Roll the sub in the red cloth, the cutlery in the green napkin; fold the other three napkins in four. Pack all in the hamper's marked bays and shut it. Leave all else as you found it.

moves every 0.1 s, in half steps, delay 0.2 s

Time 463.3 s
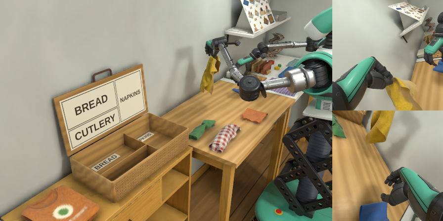C528 R617692736491600500400491502030t515524625i521569626m504570626r487570621l472571609e728641744 L563642697497588547506547412000t515463626i521451625m504450626r488453622l472451609e590646581

hold
hold
hold
hold
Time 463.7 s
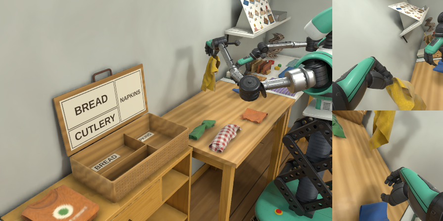C528 R617692736491600500400491502030t515524625i521569626m504570626r487570621l472571609e728641744 L563643697497588547506547412000t515463626i521451625m504450626r488453622l472451609e590646581

hold
hold
hold
hold
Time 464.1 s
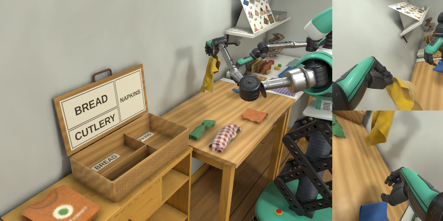C528 R617692736491600500400491502030t515524625i521569626m504570626r487570621l472571609e728641744 L563642697497588547506547412000t515463626i521451625m504450626r488453622l472451609e590646581

hold
hold
hold
hold
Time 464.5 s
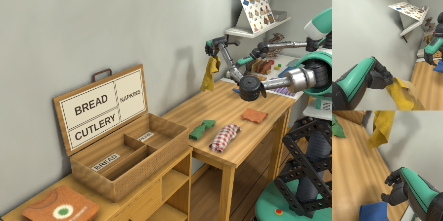C528 R617692736491600500400491502030t515524625i521569626m504570626r487570621l472571609e728641744 L563642697497588547506547412000t515463626i521451625m504450626r488453622l472451609e590646581

hold
hold
hold
hold
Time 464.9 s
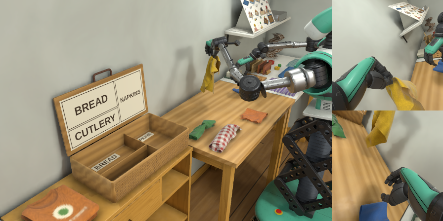C528 R617692736491600500400491502030t515524625i521569626m504570626r487570621l472571609e728641744 L563642697497588547506547412000t515463626i521451625m504450626r488453622l472451609e590646581

hold
hold
hold
hold
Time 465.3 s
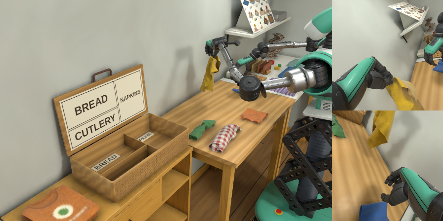C528 R617692736491600500400491502030t515524625i521569626m504570626r487570621l472571609e728641744 L563642697497588547506547412000t515463626i521451625m504450626r488453622l472451609e590646581

hold
hold
hold
hold
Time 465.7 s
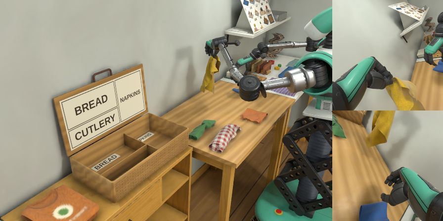C528 R617692736491600500400491502030t515524625i521569626m504570626r487570621l472571609e728641744 L563642697497588547506547412000t515463626i521451625m504450626r488453622l472451609e590646581

hold
hold
hold
hold
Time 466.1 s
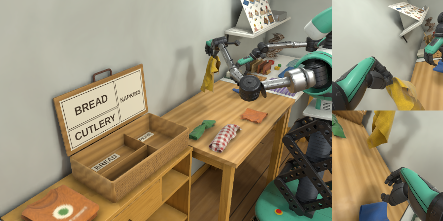C528 R617692736491600500400491502030t515524625i521569626m504570626r487570621l472571609e728641744 L563642697497588547506547412000t515463626i521451625m504450626r488453622l472451609e590646581

hold
R515502511 L528502532500502500500
R530504524500498498500 L555504564500506500500
R536506531 L566506579500508500500e502498556
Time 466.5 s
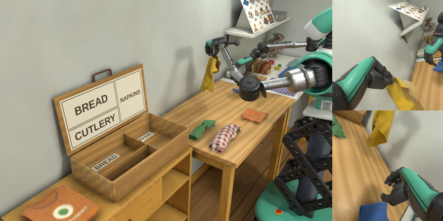C528 R617692737491600500400491502030t515524625i521569626m504570626r487570621l472571609e729640744 L565643699497588547506547412000t515463626i521451625m504450626r488453622l472451609e590646582

R534506530500498498500 L559510572500506500500e504496550
R532504524500498496500 L551512560500506500500
R528502520502496496500 L544514551502506500500
R523504518 L537516543502506500500
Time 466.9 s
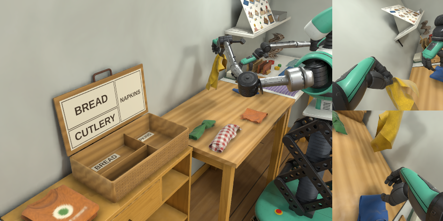C528 R625693742493600500400493500030t515524625i521569626m504570626r487570621l472571609e735639744 L578645714500589546501546411000t515463626i521451625m504450626r488453622l472451609e591646593

R521504516500498498500 L533518538500506500500
R519504517500498496500 L526518532500506502500
R515502513 L522520524500506500500
R509502507500498498500 L513522515502506500500
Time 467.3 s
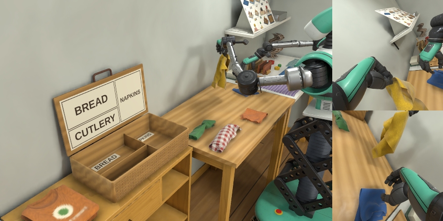C528 R630694746495600500400495498030t515524625i521569626m504570626r487570621l472571609e739639743 L585649723502589546497546412000t515463626i521451625m504450626r488453622l472451609e592647600

R506500504500498498500 L507522508502506500500
R502500502500498498500 L500524498500506500500
L495526492
L489532483498502500500
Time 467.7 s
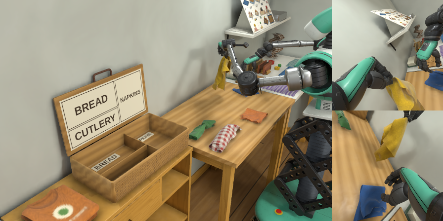C528 R631694747496600500400496497030t515524625i521569626m504570626r487570621l472571609e739639743 L587653724504588547493547412000t515463626i521451625m504450626r488453622l472451609e593650602

L482534477498504500500
L478538472
L478540470498504500500
L475540466
